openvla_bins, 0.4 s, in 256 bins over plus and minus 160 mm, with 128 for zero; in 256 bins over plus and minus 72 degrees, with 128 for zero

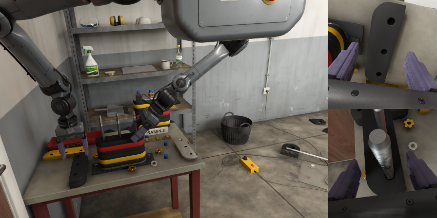R -129 105 953, -69 72 8, -25 -34 91, 76. L -352 176 897, 6 93 35, -96 14 -23, 76. Base. Camera 573, -5 -93 -36

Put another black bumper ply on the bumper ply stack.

128 128 128 128 128 128 207 127 129 129 128 127 128 206 128 128 128
